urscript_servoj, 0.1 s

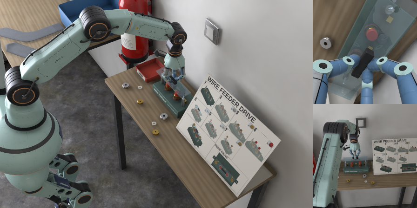R joints 8 42 67 1 62 -12, 605 -84 145, 0 -1 -100, 100 8 0, 9, tips 0 -17 146, 7 8 143, -6 8 143. Torso joints 269. Base. Camera -75 -1178 1361, 32 60 -73, 88 -47 1
servoj([0.1334, 0.7391, 1.1702, 0.0157, 1.0877, -0.2159])
rq_move(240)
set_thumb([0.000, -0.017, 0.146])
set_index([0.007, 0.008, 0.143])
set_middle([-0.006, 0.008, 0.143])
set_torso([0.269])
set_base([0.000, 0.000, 0.0000])

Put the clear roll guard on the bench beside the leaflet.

servoj([0.1334, 0.7397, 1.1688, 0.0156, 1.0899, -0.2159])
rq_move(255)
set_thumb([0.000, -0.005, 0.141])
set_index([0.003, 0.002, 0.140])
set_middle([-0.002, 0.001, 0.139])
